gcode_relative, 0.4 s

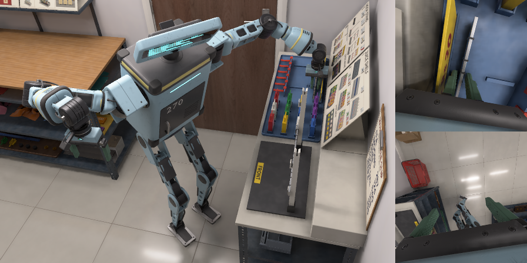R 220 -508 435, 0 -1 -100, -82 -57 1, 110. L 307 729 25, 5 -7 -100, -86 -51 -1, 20. Base. Camera 1230 -805 1448, -57 43 -70, 68 73 -10

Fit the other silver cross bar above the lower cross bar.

T2 G91 G1 X0.0 Y0.1 Z-0.5 A0.0 B0.0 C0.0 S3.3
